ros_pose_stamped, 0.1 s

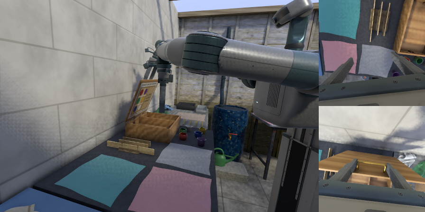R 717 -423 363, 35 -9 -93, -27 -96 -1, 98. L 601 -37 258, 0 0 -100, 0 -100 0, 128. Base. Camera 597 725 409, 2 -98 -19, -100 -3 4
right_pose: {position: {x: 0.7170, y: -0.4232, z: 0.3633}, orientation: {x: 0.974, y: -0.133, z: 0.183, w: 0.022}}
right_gripper: {position: 0.0976}
left_pose: {position: {x: 0.6011, y: -0.0371, z: 0.2577}, orientation: {x: -1.000, y: 0.000, z: 0.001, w: 0.001}}
left_gripper: {position: 0.1280}
base: {forward: 0.0000, left: 0.0000, turn_left: 0.000}

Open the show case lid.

right_pose: {position: {x: 0.7494, y: -0.4321, z: 0.3662}, orientation: {x: 0.974, y: -0.134, z: 0.179, w: 0.021}}
right_gripper: {position: 0.0934}
left_pose: {position: {x: 0.6014, y: -0.0372, z: 0.2575}, orientation: {x: -1.000, y: 0.000, z: 0.001, w: 0.001}}
